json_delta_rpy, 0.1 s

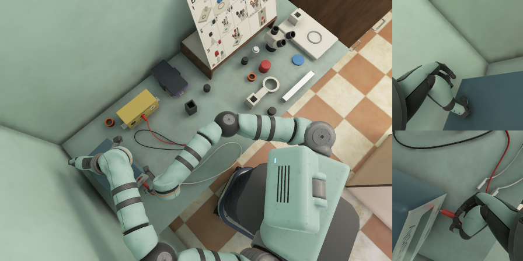R 567 211 41, 52 63 -58, -28 -52 -81, 0, tips 14 31 90, 16 44 92, 6 37 53. L 774 232 157, 25 15 -96, -81 -50 -29, 31, tips 13 -11 91, 13 -71 93, 5 -37 62. Base. Camera 413 134 940, 12 -24 -96, -87 -49 1

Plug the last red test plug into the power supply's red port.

{"right": {"position": {"x": 2.2, "y": -0.3, "z": -0.5}}, "left": {"grip": 0.42}}
